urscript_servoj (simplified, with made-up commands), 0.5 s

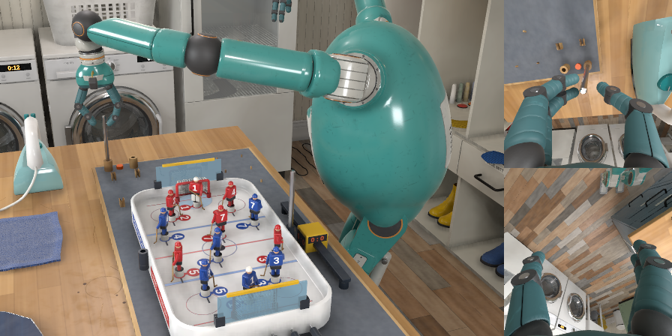R joints -22 124 71 108 -50 106 137, 310 -310 313, 1 0 -100, 0 100 0, 126, tips 0 -75 146, 12 74 147, -12 74 147. L joints 105 50 -82 37 -78 99 33, 623 328 150, -4 -2 -100, 92 39 -5, 25, tips 0 22 145, 12 -21 146, -12 -21 146. Torso joints 469. Base. Camera -131 1643 718, 24 -87 -43, -96 -27 1
right: servoj([-0.3828, 2.1556, 1.2397, 1.8844, -0.8773, 1.8557, 2.3937])
right: rq_move(0)
right: set_thumb([0.000, -0.075, 0.146])
right: set_index([0.012, 0.074, 0.147])
right: set_middle([-0.012, 0.074, 0.147])
left: servoj([1.8374, 0.8641, -1.4264, 0.6380, -1.3662, 1.7221, 0.5694])
left: rq_move(203)
left: set_thumb([0.000, 0.022, 0.145])
left: set_index([0.012, -0.021, 0.146])
left: set_middle([-0.012, -0.021, 0.146])
set_torso([0.469])
set_base([0.000, 0.000, 0.0000])

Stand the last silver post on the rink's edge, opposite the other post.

left: servoj([1.7700, 0.8808, -1.4241, 0.7088, -1.3685, 1.6500, 0.6021])
left: rq_move(213)
left: set_thumb([0.000, 0.018, 0.145])
left: set_index([0.012, -0.018, 0.146])
left: set_middle([-0.012, -0.019, 0.146])
set_base([0.000, 0.000, 0.0001])
